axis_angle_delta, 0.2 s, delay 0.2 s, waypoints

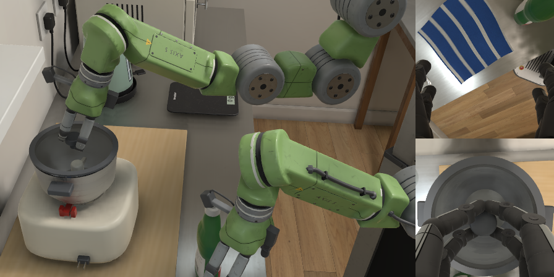R 629 -414 269, 29 -20 -94, -61 -79 -2, 0, tips 20 -5 144, 18 6 145, -18 11 145, -18 -14 146. L 519 -16 198, 8 -4 -100, -94 -34 -7, 126, tips 18 74 147, 18 -74 147, -18 -74 147, -18 74 147. Base. Camera 921 388 925, -49 -62 -62, -81 58 6

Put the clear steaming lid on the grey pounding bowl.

right position: 0.0 0.0 -0.4; rotation: 0.43 0.90 0.05 0.5; thumb: -0.2 1.2 -0.7; index: 0.0 -2.3 -1.3; middle: 0.0 -2.4 -1.2; ring: 0.0 2.7 -1.3
left rotation: -0.67 -0.74 -0.01 0.1
base: 0.0 0.0 0.0
